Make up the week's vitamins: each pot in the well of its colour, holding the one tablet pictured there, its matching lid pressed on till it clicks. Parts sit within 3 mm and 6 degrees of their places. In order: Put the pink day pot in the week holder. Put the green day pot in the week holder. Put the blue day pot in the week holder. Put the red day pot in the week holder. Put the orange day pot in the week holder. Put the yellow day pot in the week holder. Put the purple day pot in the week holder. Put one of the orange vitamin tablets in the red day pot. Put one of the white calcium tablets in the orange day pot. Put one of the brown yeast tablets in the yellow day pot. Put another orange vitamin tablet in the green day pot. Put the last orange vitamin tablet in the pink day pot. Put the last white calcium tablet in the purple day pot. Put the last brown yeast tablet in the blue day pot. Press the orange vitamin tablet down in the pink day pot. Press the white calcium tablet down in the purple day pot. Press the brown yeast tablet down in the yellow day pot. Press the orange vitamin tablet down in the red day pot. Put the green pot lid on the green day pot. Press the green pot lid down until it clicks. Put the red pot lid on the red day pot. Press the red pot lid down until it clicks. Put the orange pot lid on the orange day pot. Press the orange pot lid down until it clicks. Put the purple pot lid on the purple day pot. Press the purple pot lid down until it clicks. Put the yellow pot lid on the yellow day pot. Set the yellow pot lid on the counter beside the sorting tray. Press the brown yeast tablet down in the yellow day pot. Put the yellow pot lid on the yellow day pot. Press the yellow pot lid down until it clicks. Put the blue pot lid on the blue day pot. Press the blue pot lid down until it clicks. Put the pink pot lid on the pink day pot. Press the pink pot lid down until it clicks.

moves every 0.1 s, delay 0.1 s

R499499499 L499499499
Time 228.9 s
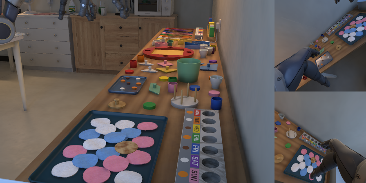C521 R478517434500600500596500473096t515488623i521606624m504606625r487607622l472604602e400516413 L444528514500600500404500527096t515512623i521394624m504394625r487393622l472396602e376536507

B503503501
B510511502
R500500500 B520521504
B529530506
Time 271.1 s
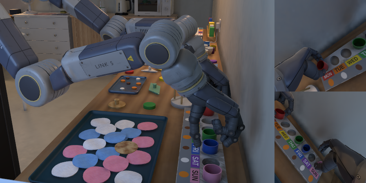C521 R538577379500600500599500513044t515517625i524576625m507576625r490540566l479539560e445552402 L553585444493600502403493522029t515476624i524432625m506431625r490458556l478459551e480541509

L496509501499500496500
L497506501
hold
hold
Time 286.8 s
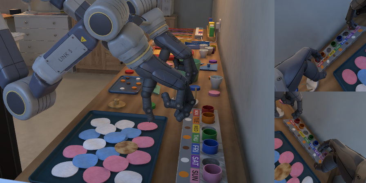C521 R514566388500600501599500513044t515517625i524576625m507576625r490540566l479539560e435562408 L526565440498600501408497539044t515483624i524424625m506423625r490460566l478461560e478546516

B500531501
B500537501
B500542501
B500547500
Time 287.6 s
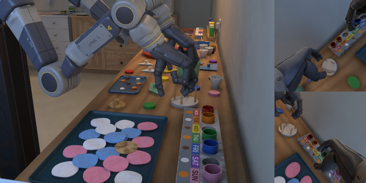C521 R523566426500600500599500513044t515517625i524576625m507576625r490540566l479539560e444562443 L535565479498600501408497538044t515483624i524424625m506423625r490460566l478461560e486546552

B500566501
B500568501
B500569500
B500570501
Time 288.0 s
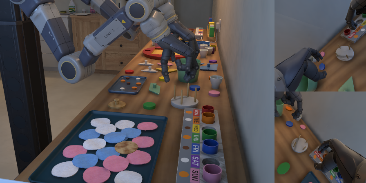C521 R530566456500600500599500513044t515517625i524576625m507576625r490540566l479539560e450562472 L541565508498600501408497538044t515483624i524424625m506423625r490460566l478461560e492546581

B499571501
B499571501
B500570501
B500568501
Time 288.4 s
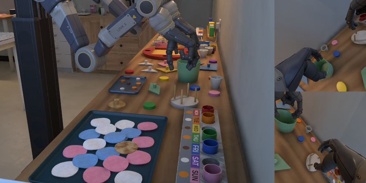C521 R537565487500600500599500514044t515517625i524576625m507576625r490540566l479539560e457562503 L548565540498600501407498538044t515483624i524424625m506423625r490460566l478461560e499546613

B500566500
B500564500
R499499500 B500561501
B500557501
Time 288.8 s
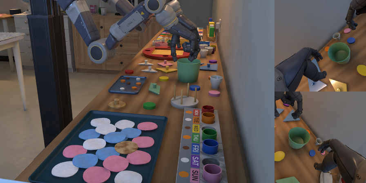C521 R543566513500600500599500514044t515517625i524576625m507576625r490540566l479539560e464562533 L554565565498600501407497538044t515483624i524424625m506423625r490460566l478461560e506546642

B500553501
B499549501
B499544500
B500538500
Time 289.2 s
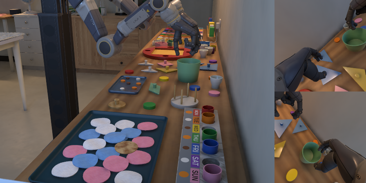C521 R549566540500600500599500514044t515517625i524576625m507576625r490540566l479539560e469562556 L560565592498600501407497537044t515483624i524424625m506423625r490460566l478461560e511546666

B500533500
B500527501
B500521500
B500514500
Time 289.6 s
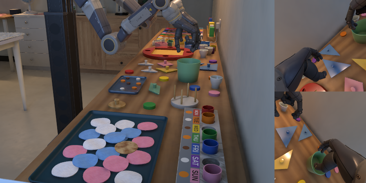C521 R552565554500600500599500514044t515517625i524576625m507576625r490540566l479539560e472562571 L563565606498600501407498537044t515483624i524424625m506423625r490460566l478461560e514546681

B500508500
hold
hold
hold
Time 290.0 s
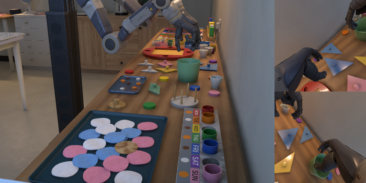C521 R553565556500600500599500514044t515517625i524576625m507576625r490540566l479539560e473562575 L563565609498600501407498537044t515483624i524424625m506423625r490460566l478461560e515546685

hold
hold
L504497509498492501500
L510496518496484501500
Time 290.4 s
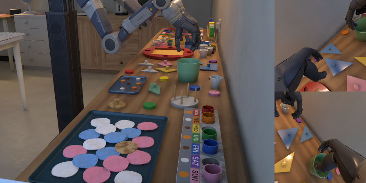C521 R552566556500600500599500514044t515517625i524576625m507576625r490540566l479539560e473562575 L563565608498600501407497537044t515483624i524424625m506423625r490460566l478461560e515546685

L515498525495482501500
L518501530495482501500
L520502535495482501500
L522503537495482501500
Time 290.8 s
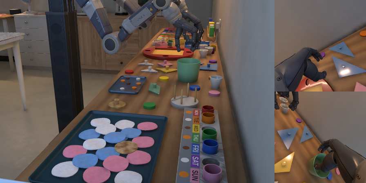C521 R553566556500600500599500514044t515517625i524576625m507576625r490540566l479539560e473562575 L571564620496600492400497509044t515483624i524424625m506423625r490460566l478461560e514548688

L523504538495482500500
L523506539496482499500e498503515
L523506539496482499500
L524506540495482499500
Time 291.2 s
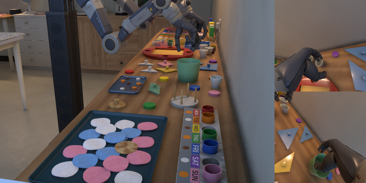C521 R553565556500600500599500514044t515517625i524576625m507576625r490540566l479539560e473562575 L582567637500599484402497481044t515483624i524424625m506423625r490460566l478461560e512551694

L524507540495482499500
L523507540496482498500
L523507540496482498500
L523507539496482498500
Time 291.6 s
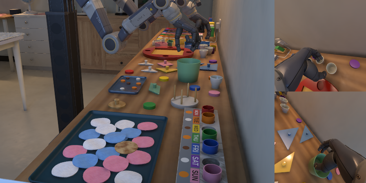C521 R553565556500600500599500514044t515517625i524576625m507576625r490540566l479539560e473562575 L593570654507597478411496455044t515483624i524424625m506423625r490460566l478461560e511552699

L523507538496482497500e502497508
L523507539496482496500
L522508537496482497500
L521508535497481497500
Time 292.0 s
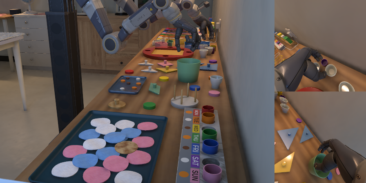C521 R553566556500600500599500514044t515517625i524576625m507576625r490540566l479539560e473562575 L605574671517595474427495432044t515483624i524424625m506423625r490460566l478461560e511552702

L519507533497481496500
L517508530497482495500
L513508524498482495500
L509506517498483496500
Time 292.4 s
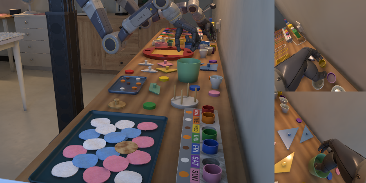C521 R553565556500600500599500514044t515517625i524576625m507576625r490540566l479539560e473562575 L614578685530592476448495414044t515483624i524424625m506423625r490460566l478461560e513549702

L505503509499490498500
L501501503500497499500
hold
hold
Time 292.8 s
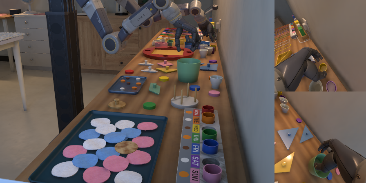C521 R553565556500600500599500514044t515517625i524576625m507576625r490540566l479539560e473562575 L617579689535591479460495409044t515483624i524424625m506423625r490460566l478461560e514548701

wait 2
L498499499
hold
L499499499
hold
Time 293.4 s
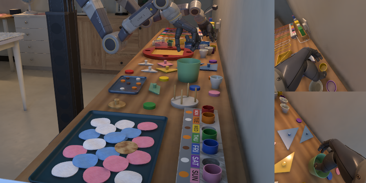C521 R553565556500600500599500514044t515517625i524576625m507576625r490540566l479539560e473562575 L616579688535591479459495409044t515483624i524424625m506423625r490460566l478461560e514548701

hold
hold
L501503503
L503508505
L502515504
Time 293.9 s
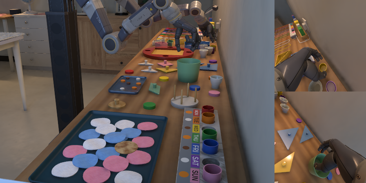C521 R553565556500600500599500514044t515517625i524576625m507576625r490540566l479539560e473562575 L617580689535591479459495409044t515483624i524424625m506423625r490460566l478461560e514548701

L500519501
L498518500
L498513500t500496500i500504500m500504500
L498507500t500495500i500505500
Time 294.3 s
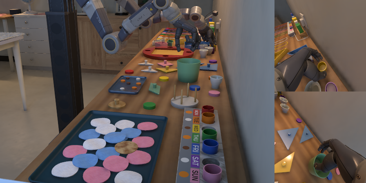C521 R553565556500600500599500514044t515517625i524576625m507576625r490540566l479539560e473562575 L618588690535591479459495409044t515483624i524424625m506423625r490460566l478461560e513549700

L499502500i500505500m500504500
L499500500t500496500i500505500m500504500
Li500505500m500504500
Lt500497500i500505500m500504500
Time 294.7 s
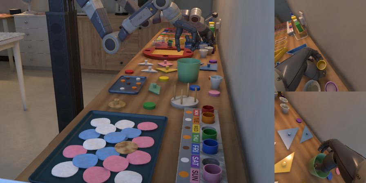C521 R553565556500600500599500514044t515517625i524576625m507576625r490540566l479539560e473562575 L618589689535591479459495409033t515478624i524430626m506429625r490460566l478461560e513549700

L499498500t500501500i499500500m500504500
L499490500t500499500i499502500m499500500
L498481501t500494499i499504499m500501499r500500499l500500499e503495505
L493475502500505500500t501488498i500506499m500503499r500500497l501500497
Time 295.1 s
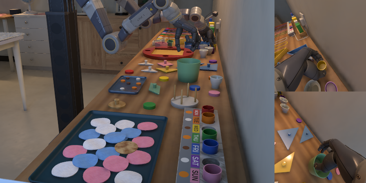C521 R553565556500600500599500514044t515517625i524576625m507576625r490540566l479539560e473562575 L618588689535591479459495409032t515479624i523432626m506431625r490460566l478461560e513549700

L487474503500510500500t501490498
L477478506500514500500m500504499r500500497l501499497
L467483509500516500500t501490498i499506498m500505498r500500497l501499497
L461486510500517500500t501489498i499507498r500500497
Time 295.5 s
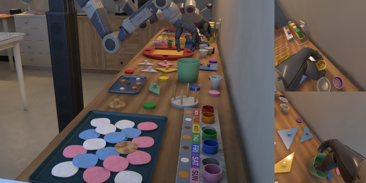C521 R553565556500600500599500514044t515517625i524576625m507576625r490540566l479539560e473562575 L610577691532591474445495417030t515476624i524432626m506431625r490460562l479461556e509553706

L458488510500518500500t501488497m500505498r500500497l500500498
L457490510500518500500r500500497l500500498
L456491510500518501500l500500498e469516513
L456492510499518501500e469514511
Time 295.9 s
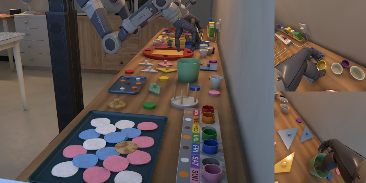C521 R553565556500600500599500514044t515517625i524576625m507576625r490540566l479539560e473562575 L591572696524591466425496434029t515476624i524433625m506432625r491460559l479460553e495563713

L455493510499517500500r500499498l500499499e469513505
L456494510500517500500
L457495510500518501500
L459496509500518501500r499498499l500499499
